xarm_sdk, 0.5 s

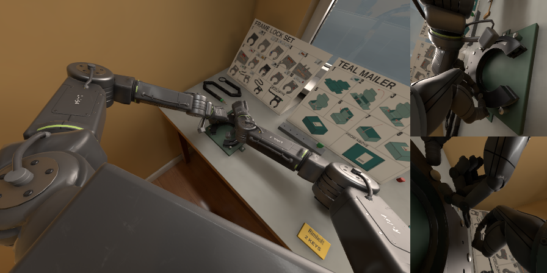R 627 75 837, 69 -10 -72, 59 66 47, 0, tips 14 33 89, 16 42 91, 6 37 57, -8 35 50, -18 34 46. L 535 150 817, 28 19 -94, -54 84 0, 9, tips 15 -24 91, 15 -54 91, 5 -36 63, -8 -33 56, -18 -33 50. Base. Camera 118 29 1367, 49 22 -84, 40 -91 0
right.set_servo_cartesian([627.4, 75.3, 837.0, 147.1, 30.9, 119.8])
right.set_gripper_position(0)
right.move_thumb(14.3, 33.0, 89.4)
right.move_index(16.1, 42.4, 91.2)
right.move_middle(5.7, 37.2, 57.0)
right.move_ring(-8.0, 35.0, 50.4)
right.move_little(-17.6, 34.1, 45.6)
left.set_servo_cartesian([534.5, 149.9, 816.8, 179.8, 19.9, -147.2])
left.set_gripper_position(93)
left.move_thumb(14.7, -24.1, 90.6)
left.move_index(14.8, -54.5, 91.2)
left.move_middle(5.2, -36.4, 62.5)
left.move_ring(-8.4, -33.4, 55.8)
left.move_little(-18.3, -32.7, 49.8)
base.move(0.0, 0.0, 0.0)

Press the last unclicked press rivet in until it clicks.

right.set_servo_cartesian([627.3, 75.3, 837.1, 147.0, 30.9, 119.8])
right.move_thumb(15.2, 33.5, 89.3)
right.move_index(16.7, 39.6, 89.1)
right.move_middle(5.6, 37.4, 56.4)
right.move_ring(-8.1, 34.8, 49.6)
right.move_little(-18.2, 33.9, 45.0)
left.set_servo_cartesian([534.4, 150.4, 816.3, 179.8, 20.0, -147.2])
left.set_gripper_position(14)
left.move_thumb(14.7, -29.1, 90.6)
left.move_index(15.7, -48.9, 91.6)
left.move_middle(4.9, -36.4, 62.4)
left.move_ring(-7.7, -33.4, 55.4)
left.move_little(-18.2, -32.7, 49.6)
base.move(0.0, 0.1, 0.0)
